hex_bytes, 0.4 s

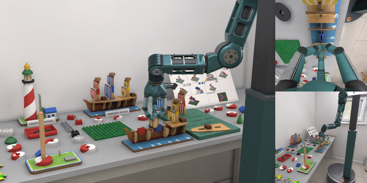R 70 472 1412, -2 100 2, -4 2 -100, 0, tips 0 -6 151, 6 3 151, -10 6 152. Base. Camera 1342, 0 25 97, 100 -1 0

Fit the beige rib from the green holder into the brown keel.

80580285C800800800EF1800800800800800800800800800800800800
